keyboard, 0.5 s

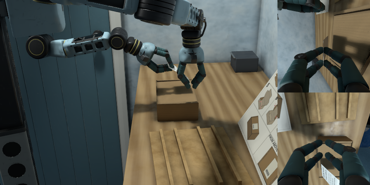R 158 452 1083, 0 100 0, -100 0 3, 5, tips 18 -10 131, 19 11 131, -19 10 131, -19 -10 131. L 95 433 1219, 85 53 2, -53 85 -1, 0, tips 18 5 130, 19 -7 131, -19 -6 130, -19 5 130. Base. Camera 610, -2 40 91, 100 5 0

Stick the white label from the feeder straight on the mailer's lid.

R> d3 w1 L> d1 f1 s17 e1
